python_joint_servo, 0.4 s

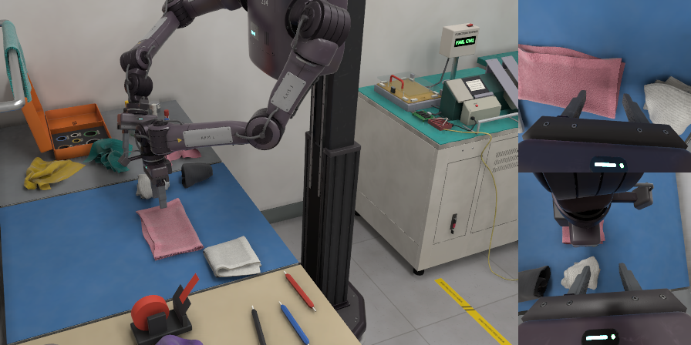R joints 52 56 -78 101 -46 -11 28, 483 -146 926, 24 43 -87, 97 0 26, 52. L joints 23 -7 -35 61 -43 -87 78, 454 -30 828, 0 12 -99, 0 -99 -12, 68. Torso joints 863. Base. Camera 770 1390 1744, -35 -79 -50, -91 41 -1
right.servo_j([0.914, 0.974, -1.368, 1.765, -0.797, -0.192, 0.486])
right.gripper.move(0.052)
left.servo_j([0.401, -0.127, -0.615, 1.071, -0.746, -1.523, 1.358])
left.gripper.move(0.068)
torso.move(0.863)
base.move(0.000, 0.000, 0.000)

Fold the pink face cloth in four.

right.servo_j([0.914, 0.973, -1.369, 1.765, -0.796, -0.194, 0.486])
left.servo_j([0.477, -0.156, -0.729, 0.887, -0.616, -1.398, 1.320])
left.gripper.move(0.037)
